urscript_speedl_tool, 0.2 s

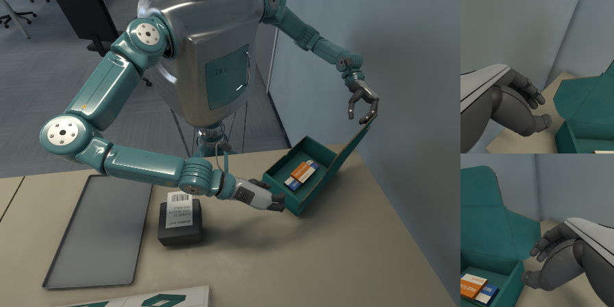R 117 515 279, 60 66 45, 67 -11 -73, 29, tips 15 25 125, 21 68 125, 4 69 125. L 443 507 562, -44 54 -71, -85 0 53, 20, tips 16 -31 123, 21 -64 124, 4 -67 125. Base. Camera 1464, 0 78 62, 100 0 0

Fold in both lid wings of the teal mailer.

speedl(in_tool([-0.044, 0.037, -0.084, -0.38, 0.41, 0.66]), a=5) # right
rq_move(179) # right
set_thumb([0.000, 0.000, 0.000]) # right
set_index([0.000, 0.000, 0.000]) # right
set_middle([0.000, 0.000, 0.000]) # right
speedl(in_tool([0.044, -0.131, 0.065, 0.01, 0.05, -0.03]), a=5) # left
rq_move(181) # left
set_thumb([-0.003, 0.029, 0.010]) # left
set_index([0.000, -0.017, 0.005]) # left
set_middle([0.000, -0.008, 0.005]) # left
set_base([0.000, 0.000, 0.00])
